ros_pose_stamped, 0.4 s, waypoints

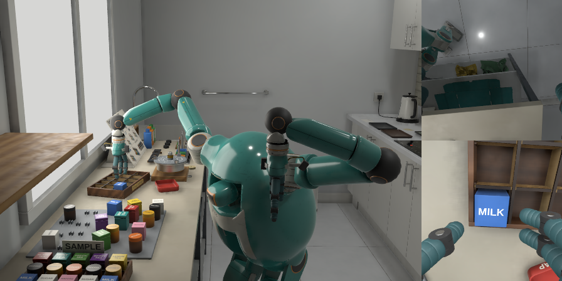R 220 -645 110, 1 0 -100, -74 -68 0, 56, tips 0 -37 146, 12 36 146, -12 36 147. L 267 360 272, -1 0 -100, 76 65 0, 126, tips 0 75 145, 12 -74 147, -12 -74 147. Base. Camera 1132 1156 722, -61 -76 -23, -78 62 0
right_pose: {position: {x: 0.2203, y: -0.6454, z: 0.1096}, orientation: {x: 0.916, y: -0.402, z: 0.003, w: 0.000}}
right_gripper: {position: 0.0561}
right_thumb: {thumb_x: 0.0000, thumb_y: -0.0372, thumb_z: 0.1455}
right_index: {index_x: 0.0115, index_y: 0.0359, index_z: 0.1465}
right_middle: {middle_x: -0.0115, middle_y: 0.0361, middle_z: 0.1466}
left_pose: {position: {x: 0.2670, y: 0.3597, z: 0.2722}, orientation: {x: -0.417, y: -0.909, z: 0.001, w: 0.003}}
left_gripper: {position: 0.1261}
left_thumb: {thumb_x: 0.0000, thumb_y: 0.0751, thumb_z: 0.1454}
left_index: {index_x: 0.0115, index_y: -0.0740, index_z: 0.1466}
left_middle: {middle_x: -0.0115, middle_y: -0.0740, middle_z: 0.1466}
base: {forward: 0.0000, left: 0.0000, turn_left: 0.000}

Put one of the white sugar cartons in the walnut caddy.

right_pose: {position: {x: 0.2200, y: -0.6461, z: 0.1124}, orientation: {x: 0.998, y: -0.063, z: -0.001, w: -0.002}}
right_thumb: {thumb_x: 0.0000, thumb_y: -0.0376, thumb_z: 0.1456}
right_index: {index_x: 0.0115, index_y: 0.0363, index_z: 0.1465}
right_middle: {middle_x: -0.0115, middle_y: 0.0365, middle_z: 0.1466}
left_pose: {position: {x: 0.2672, y: 0.3594, z: 0.2721}, orientation: {x: -0.417, y: -0.909, z: 0.001, w: 0.003}}
base: {forward: 0.0000, left: -0.0002, turn_left: 0.000}
